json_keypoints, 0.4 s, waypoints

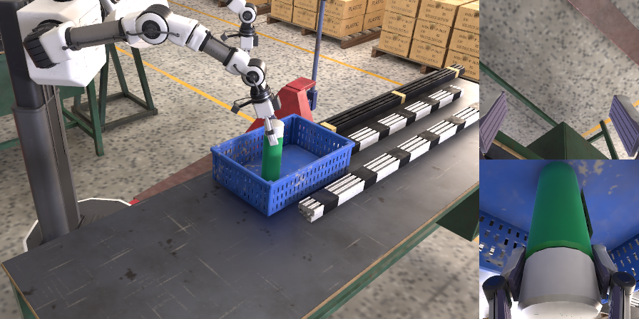R 797 -324 994, 34 -3 -94, 10 99 1, 61. L 680 247 1000, 0 0 -100, 0 100 0, 96. Camera 742 -1672 1739, -3 85 -53, 100 6 3
{"right": {"points": [756.9, -321.0, 1106.9, 793.3, -364.6, 993.7, 801.7, -284.4, 994.3]}, "left": {"points": [680.7, 247.1, 1119.8, 680.4, 305.2, 999.8, 680.4, 189.2, 999.8]}}

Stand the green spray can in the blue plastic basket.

{"right": {"points": [756.0, -320.2, 1105.4, 790.9, -381.5, 992.4, 802.9, -266.4, 992.9]}, "left": {"points": [680.0, 247.4, 1120.1, 679.9, 305.4, 1000.1, 679.9, 189.4, 1000.1]}}
